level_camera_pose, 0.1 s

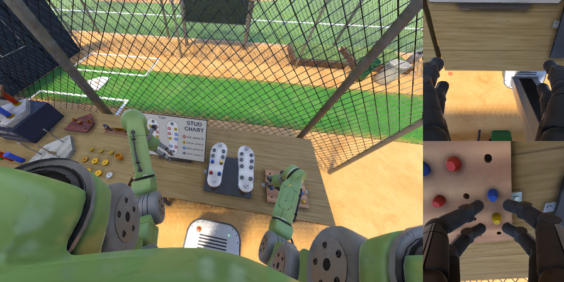R 377 850 268, 5 99 17, -96 0 26, 24, tips 19 -20 147, 18 20 147, -18 20 146, -18 -19 146. L -281 631 349, 0 100 0, 98 0 -18, 126, tips 18 74 147, 18 -74 147, -18 -74 147, -18 74 147. Base. Camera 917, 0 82 57, 100 0 0
R594712317505599517404500526024t500500500i500500500m500500500r500500500 L430658337500600500598500482126t500500500i500500500m500500500r500500500 B500500500

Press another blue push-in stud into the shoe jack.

R594714317504599517404500526024r500501500
